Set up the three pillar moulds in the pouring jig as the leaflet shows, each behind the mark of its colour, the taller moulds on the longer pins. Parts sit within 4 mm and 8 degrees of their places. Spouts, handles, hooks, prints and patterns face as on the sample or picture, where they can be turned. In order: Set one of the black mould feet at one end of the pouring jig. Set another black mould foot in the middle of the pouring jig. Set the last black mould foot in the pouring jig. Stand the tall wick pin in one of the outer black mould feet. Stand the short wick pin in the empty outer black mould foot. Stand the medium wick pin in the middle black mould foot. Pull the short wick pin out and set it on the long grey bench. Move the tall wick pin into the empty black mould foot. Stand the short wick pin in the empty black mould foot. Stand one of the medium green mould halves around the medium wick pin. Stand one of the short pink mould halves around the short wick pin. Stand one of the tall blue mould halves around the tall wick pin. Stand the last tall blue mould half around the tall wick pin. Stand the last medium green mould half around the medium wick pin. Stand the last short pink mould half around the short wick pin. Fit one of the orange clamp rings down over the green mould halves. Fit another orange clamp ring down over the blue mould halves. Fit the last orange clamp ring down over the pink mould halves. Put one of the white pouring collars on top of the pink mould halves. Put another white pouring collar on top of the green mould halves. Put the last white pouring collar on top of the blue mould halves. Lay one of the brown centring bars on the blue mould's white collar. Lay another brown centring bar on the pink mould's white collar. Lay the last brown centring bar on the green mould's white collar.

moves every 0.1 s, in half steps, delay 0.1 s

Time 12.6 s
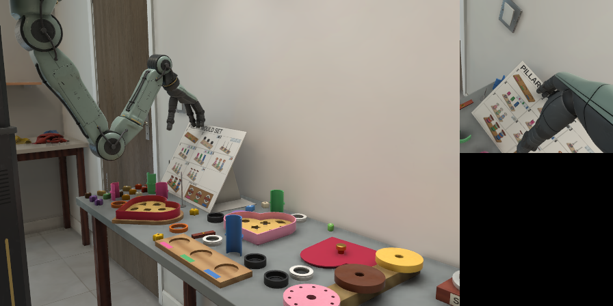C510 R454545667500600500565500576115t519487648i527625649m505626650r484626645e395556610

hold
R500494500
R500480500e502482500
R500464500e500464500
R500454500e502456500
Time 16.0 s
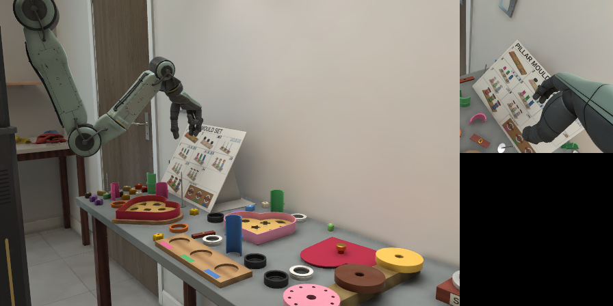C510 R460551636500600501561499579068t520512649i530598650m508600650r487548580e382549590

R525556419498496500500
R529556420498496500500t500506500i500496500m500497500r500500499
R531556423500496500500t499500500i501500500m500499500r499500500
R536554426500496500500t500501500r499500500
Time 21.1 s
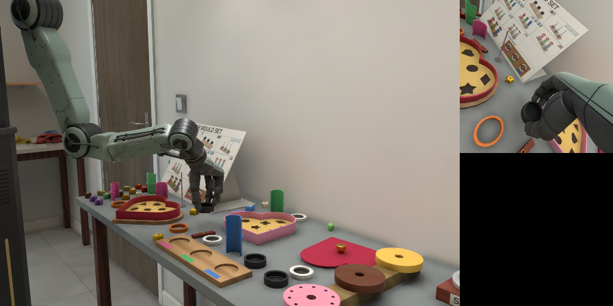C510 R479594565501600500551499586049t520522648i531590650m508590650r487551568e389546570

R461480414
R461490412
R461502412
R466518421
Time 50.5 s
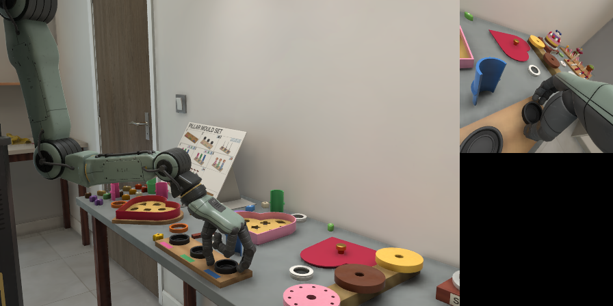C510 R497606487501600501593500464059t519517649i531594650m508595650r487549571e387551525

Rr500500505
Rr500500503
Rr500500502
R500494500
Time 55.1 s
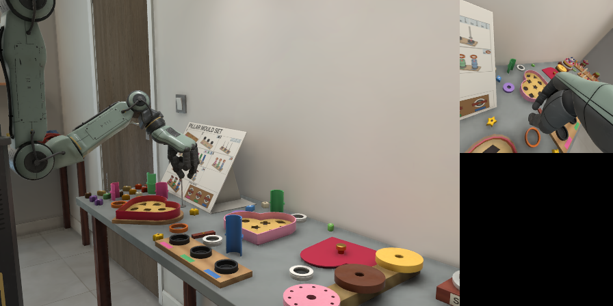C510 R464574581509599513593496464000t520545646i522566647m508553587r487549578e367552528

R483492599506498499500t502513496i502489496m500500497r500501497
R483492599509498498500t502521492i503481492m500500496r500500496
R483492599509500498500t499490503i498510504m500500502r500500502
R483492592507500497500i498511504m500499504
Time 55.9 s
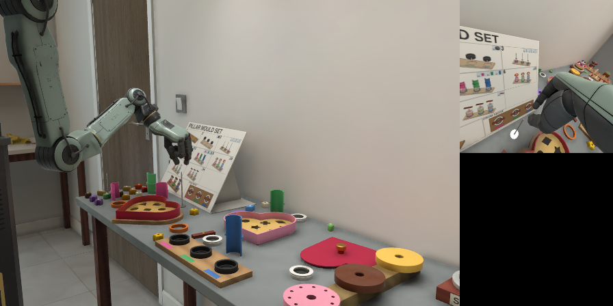C510 R456571620513597522593496464005t520539648i521574650m508552589r487549579e379551545

R498522512
R500518502
R500506500
R500500498
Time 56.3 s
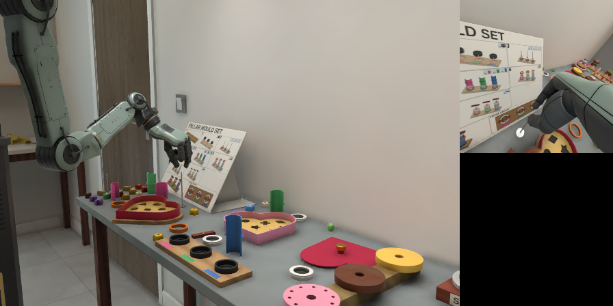C510 R456575623513596523593496464006t520538648i521574650m508552590r487549579e379551546

hold
hold
R500500500
R500508502
R499522504
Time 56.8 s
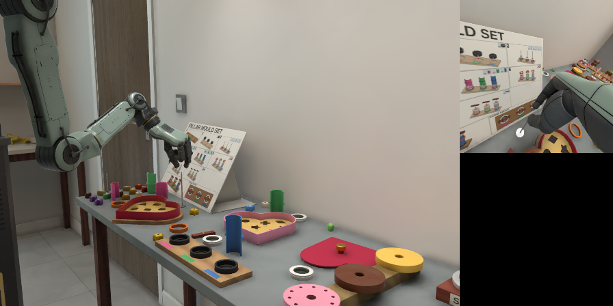C510 R456575622513596523593496464006t520538648i521574650m508552590r487549579e379551545

R500540502
R500552500
R498560500
R498562500
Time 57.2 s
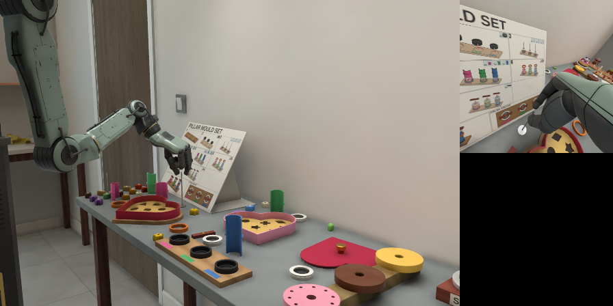C510 R456583623513596523593496464006t520538648i521574650m508552590r487549579e378551544

R500560500
R500556500
R498544500
R498532500
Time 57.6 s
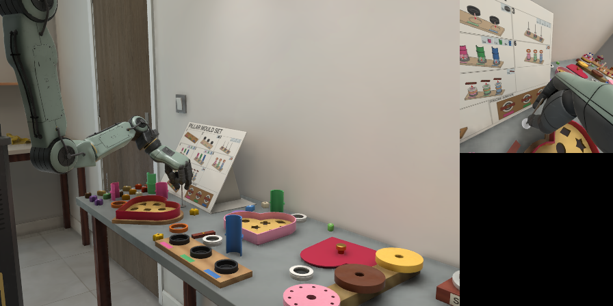C510 R456597623513596523593496464006t520538648i521574650m508552590r487549579e377552542

R500518500
hold
R500500500
hold
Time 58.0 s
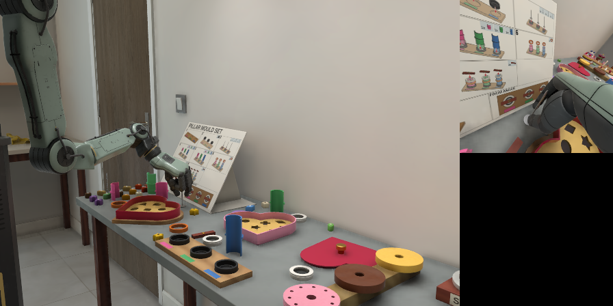C510 R456601623513596523593496464006t520538648i521574650m508552590r487549580e377552541

hold
Rt500503500i500497500
Rt500504500i501495500
hold
Rt500504500i501495500
Rt500503500i501495500
Rt500503500i500495500
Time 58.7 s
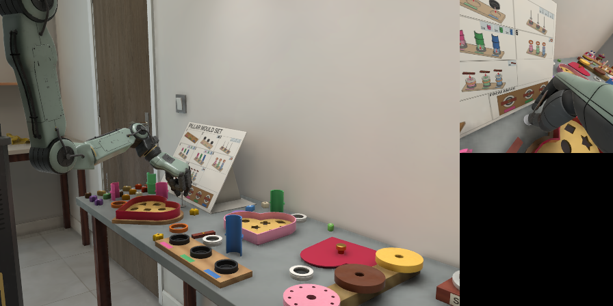C510 R456601623513596523593496464000t520542648i522569650m508552590r487549580e377552541

Rt500503500i500495500
Rt500504500
Rt500501500i501497499m500500499r500500499
Rt500501499m500500497r500500498
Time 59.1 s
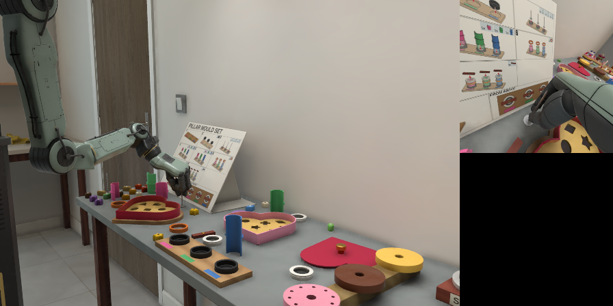C510 R456601623513596523593496464000t520545649i522565651m508552590r487549580e377552541

Rr500500497
Rt500502499i500498499m500500497
Rt500503499m500500498r500500498
hold
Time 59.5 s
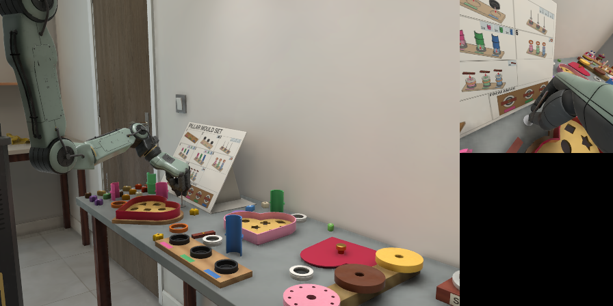C510 R456601623513596523593496464000t520544648i522564650m508552587r487549577e377552541

hold
R500484500
R503468495
R515460477500498500500
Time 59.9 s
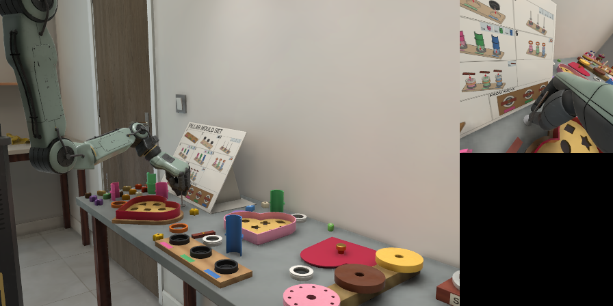C510 R456600623513596523593496464000t519544648i522565650m508552586r487549576e377552541

R530458455500496500500
R545458434498496500500
R553462423498496500500
R556464420500496500500
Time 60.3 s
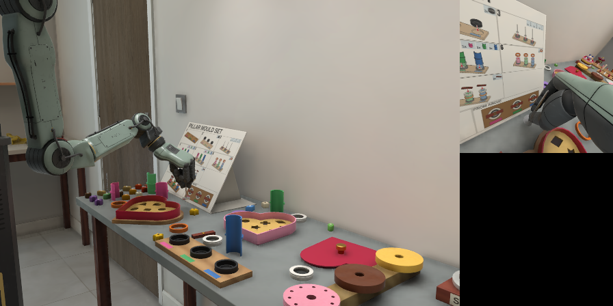C510 R462591614512597523594496466000t519545648i522565650m508552586r487549576e376552538

R554464417500496500500
R553464415500496498500
R550468410498496498500
R539474404498496500500
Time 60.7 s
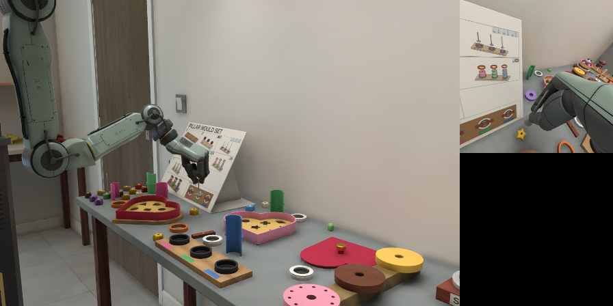C510 R475582596511596524595496470000t519545648i522565650m508552586r487549576e374552534

R529480402500496500500
R516490397500496498500
R500498394498496498500
R483508396498496500500
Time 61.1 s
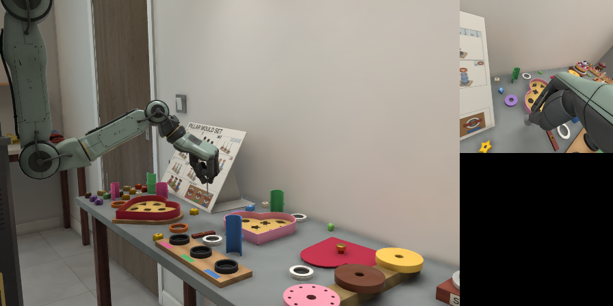C510 R482578573510596525596496474000t519545648i522565650m508552586r487549576e370552531

R469516404498496500500
R458524407498496500500
R453528410498496500500
R454528417
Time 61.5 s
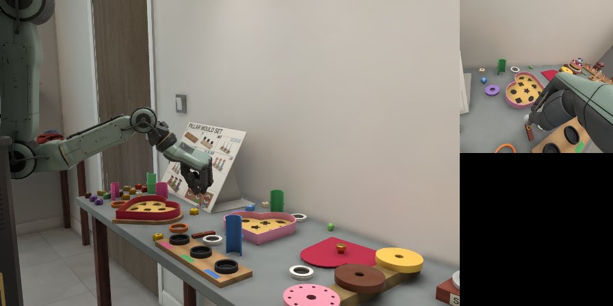C510 R476581551509596525597496478000t519545648i522565650m508552586r487549576e358551530

R457526423500498500500
R464524437500496500500
R472522449
R482524468
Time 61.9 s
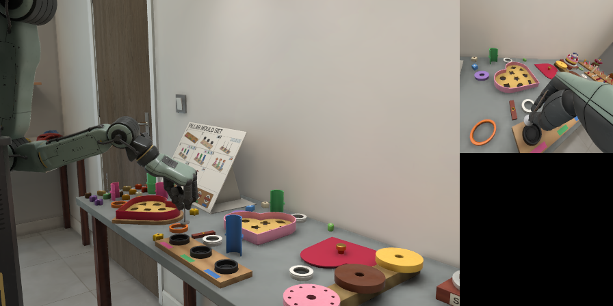C510 R467587534509596526598496480000t519545648i522565650m508552586r487549576e348549536

R491530486
R497522495
R500508498498500500500
hold
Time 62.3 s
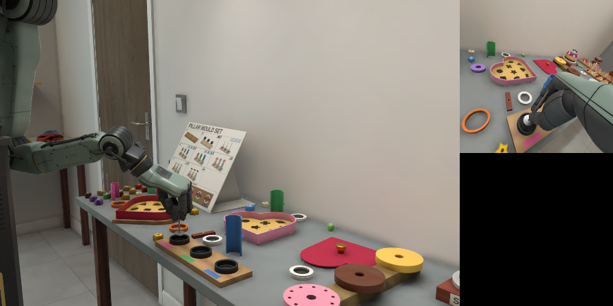C510 R464592529509596525598496481000t519545648i522565650m508552586r487549576e346549539

R500500500
hold
R500508500502500502500
R500520502501498504500
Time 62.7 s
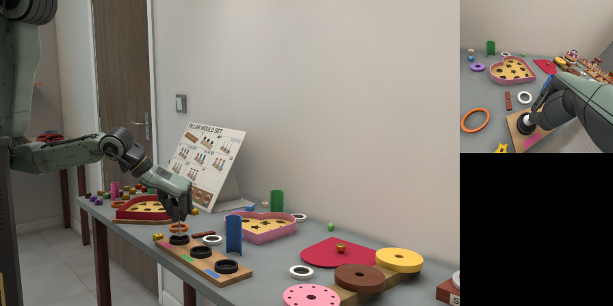C510 R465593529509596525598495481000t519545648i522565650m508552586r487549576e346549539

R500520500502498502500
R500516500
R500510500
R498510502
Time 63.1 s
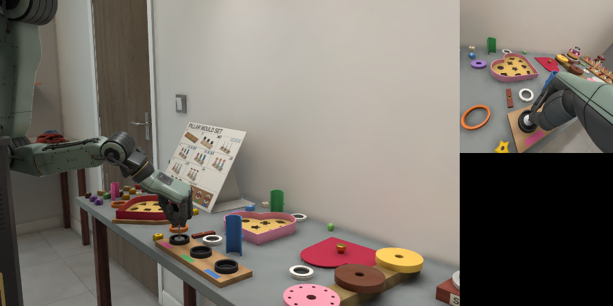C510 R465597529507596526598497482000t519545648i522565650m508552586r487549576e347549539

hold
R500502500
hold
Rt501502500m500500499
hold
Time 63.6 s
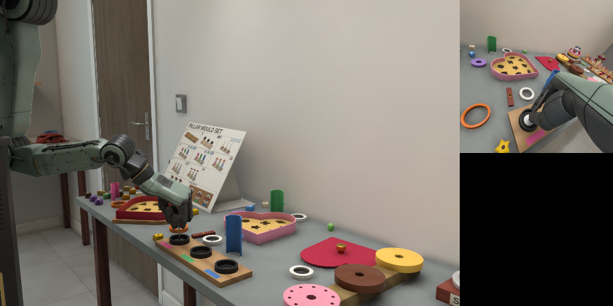C510 R464598529507596526598497482000t520544648i522565650m508552585r487549576e347549539

Rt500501500i500499500
Rt500500499i500501500m500500501
Rt500499500m500500501
Rt500499500i500501500
Rt500498500i500501500
Rt500497500i500503500
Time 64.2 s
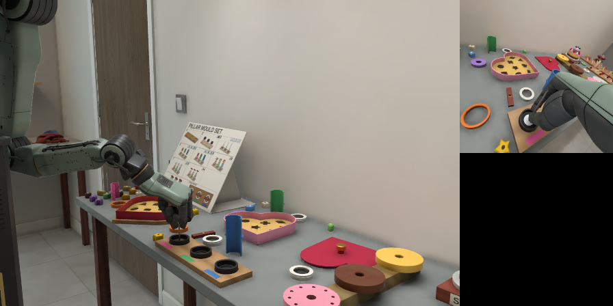C510 R464598529507596526598497482000t519543648i522566651m508552586r487549576e347549539

Rt500494500i499507500m500500501r500500501
Rt500496500i499507500m500500502r500500502
Rm500500503r500500503
hold
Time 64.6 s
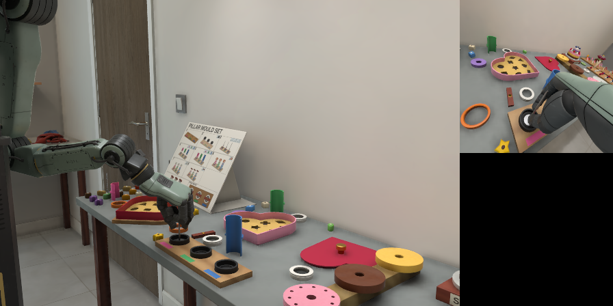C510 R464598529507596526598497482005t519538648i521572650m508552587r487549577e347549539

Rr500500502
Rm500500501
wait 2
R500482500
R500460500
R500438500
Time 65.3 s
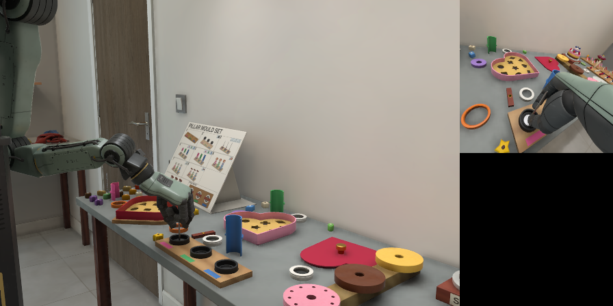C510 R464596529508596526598497482006t519538648i521573650m508552589r487549579e347549539

R502424502
R502428509
R506440520
R513452546
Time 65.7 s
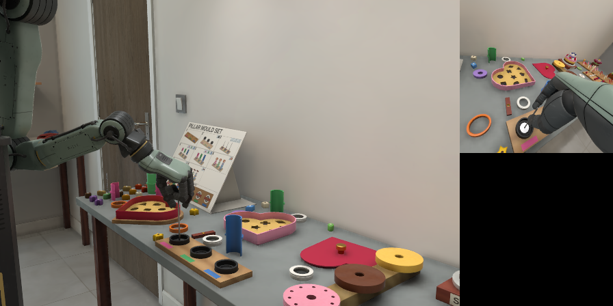C510 R464581530508596526598497482006t519538648i521573650m508552589r487549579e349550538

R518464571500498500500
R521478584500496500500
R522488588
R522494590502496500500
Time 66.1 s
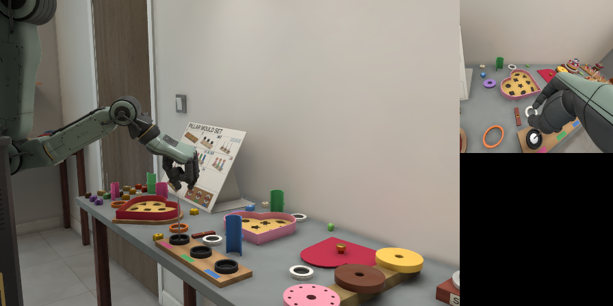C510 R468573544507597525598497483006t519538648i521573650m508552589r487549579e353551532

R521494594
R512496599502496500500
R501496600
R485494599500496498500
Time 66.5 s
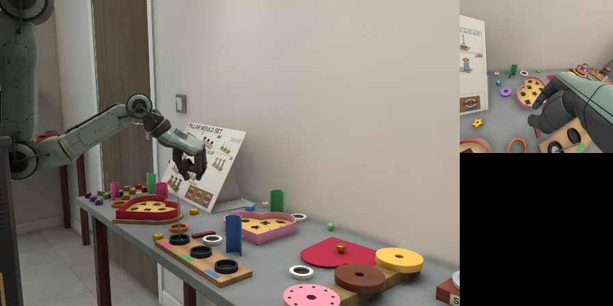C510 R471572565506597525599497485006t519538648i521573650m508552589r487549579e361552529

R471494598
R459496596502496500500
R450498590
R443498584502496500500
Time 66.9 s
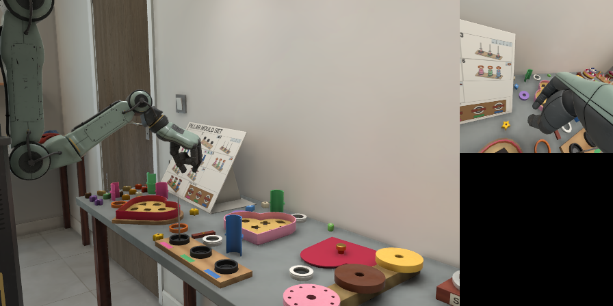C510 R465571588507597525599497487006t519538648i521573650m508552589r487549579e366552528

R438498583
R434498578500496500500
R431498575
R427498573502496502500
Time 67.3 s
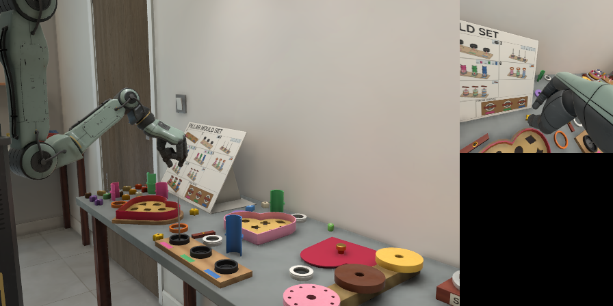C510 R451570606507596525599496489006t519538648i521573650m508552589r487549579e369552528

R425498572502496502500
R424498568500496502500
R420498567500496502500
R421500565502496502500
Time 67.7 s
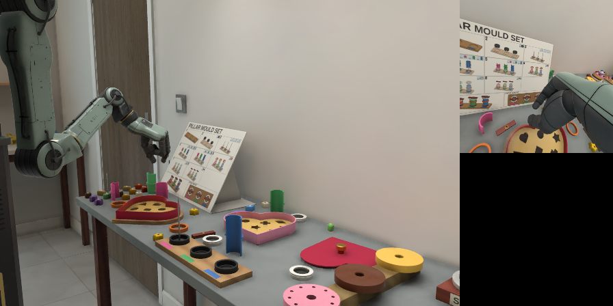C510 R434570622507596526599495491006t519538648i521573650m508552589r487549579e372552532

R421500565500496502500
R419500565500496502500
R419498565
R421498565500496502500
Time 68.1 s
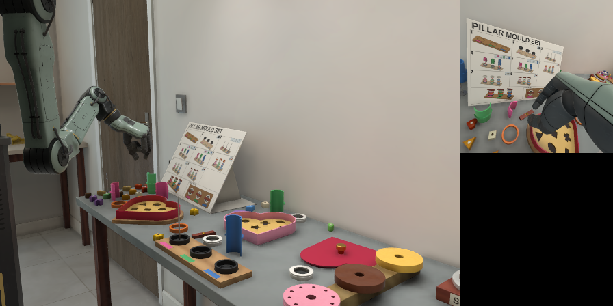C510 R416569636507596526600495493006t519538648i521573650m508552589r487549579e373552541

R421500565500496502500
R419500565500496502500
R419498565500496502500
R423498564
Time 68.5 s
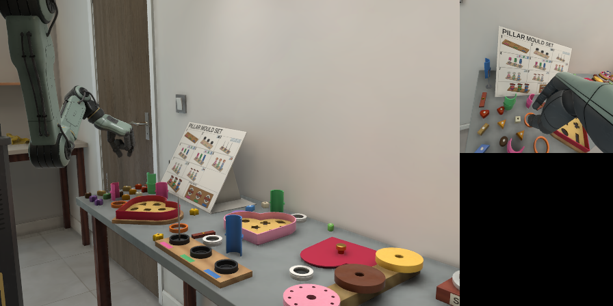C510 R397569650506596526600495495006t519538648i521573650m508552589r487549579e370550554

R426498560500496502500
R438504550
R454512535
R473522521
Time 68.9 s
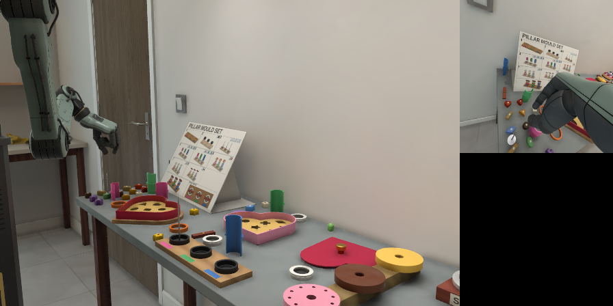C510 R381569663505597525600495497006t519538648i521573650m508552589r487549579e364546566

R490530510
R497526504
hold
R500502500502498500500
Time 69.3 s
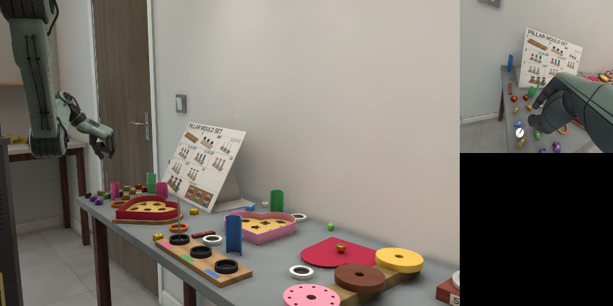C510 R377575666505597525600496497006t519538648i521573650m508552589r487549579e363545568

R500500500
hold
R500508500
R500524500
